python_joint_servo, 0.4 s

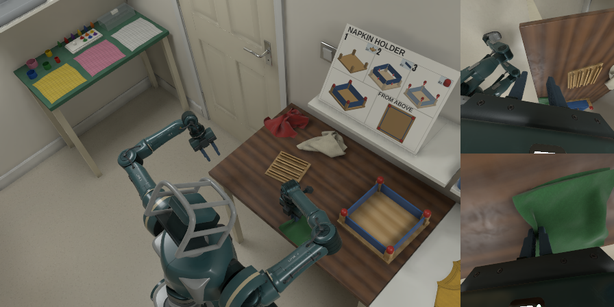R joints 99 14 -113 89 -81 74 72, 463 -39 774, 0 -8 -100, 0 -100 8, 9. L joints 73 84 -63 101 -67 90 -92, 400 386 903, 6 -42 -91, 93 -30 20, 40. Torso joints 265. Base. Camera -169 -654 2369, 33 53 -78, 73 -67 -14
right.servo_j([1.737, 0.239, -1.975, 1.545, -1.415, 1.287, 1.248])
right.gripper.move(0.009)
left.servo_j([1.283, 1.473, -1.098, 1.763, -1.171, 1.568, -1.602])
left.gripper.move(0.040)
torso.move(0.265)
base.move(0.000, 0.000, 0.000)

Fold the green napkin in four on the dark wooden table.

right.servo_j([1.753, 0.258, -1.962, 1.563, -1.403, 1.295, 1.252])
right.gripper.move(0.004)
